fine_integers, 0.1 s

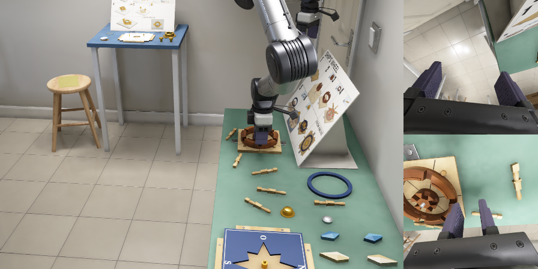R 131 -213 73, 0 0 -100, 7 -100 0, 29. L 320 240 279, 0 -1 -100, -56 -83 1, 94. Base. Camera 28 -1455 770, -6 87 -49, 100 7 0
13120,-21321,7271,31350,1172,4,2917,31996,24019,27873,29961,-9198,1,9400,0,0,0

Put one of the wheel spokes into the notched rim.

13079,-26483,6971,31207,3220,8,2917,32029,24004,27897,29965,-9198,1,9400,1,-4,0
